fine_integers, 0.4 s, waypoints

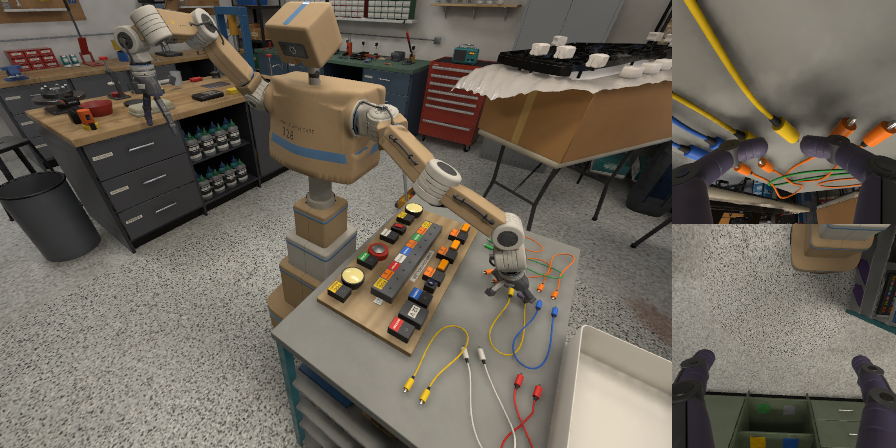R 430 -290 1223, 2 0 -100, 0 100 0, 126, tips 0 -74 146, 0 74 147. L 64 795 845, -48 23 -85, -42 -91 0, 26, tips 0 22 130, 0 -21 131. Base. Camera 868 715 1551, -65 -47 -60, -59 81 0
43021,-29034,122253,17,31198,-23,12610,0,-7439,14612,0,7366,14673,6404,79482,84497,-28385,6326,8205,2644,0,2172,12971,0,-2131,13063,0,0,0

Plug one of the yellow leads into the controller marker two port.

43027,-29059,122253,18,31195,1,12610,0,-7436,14613,0,7361,14675,6423,79445,82765,-28367,6379,8173,2672,0,2188,12974,0,-2188,13055,14,95,-2
